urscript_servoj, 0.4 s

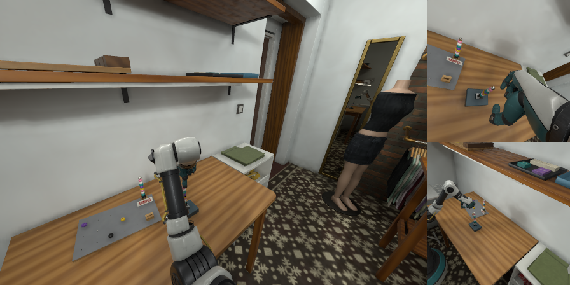R joints 54 -12 93 -22 -107 8, 598 -182 233, 0 0 -100, 97 -25 0, 24, tips 16 20 106, 16 74 108, 7 44 74, -10 40 66, -21 39 59. Torso joints 313. Base. Camera 106 -46 628, 80 -44 -40, -47 -88 3
servoj([0.9391, -0.2152, 1.6245, -0.3765, -1.8628, 0.1454])
rq_move(191)
set_thumb([0.016, 0.020, 0.106])
set_index([0.016, 0.074, 0.108])
set_middle([0.007, 0.044, 0.074])
set_ring([-0.010, 0.040, 0.066])
set_little([-0.021, 0.039, 0.059])
set_torso([0.313])
set_base([0.000, 0.000, 0.0000])

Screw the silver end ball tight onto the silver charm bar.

halt
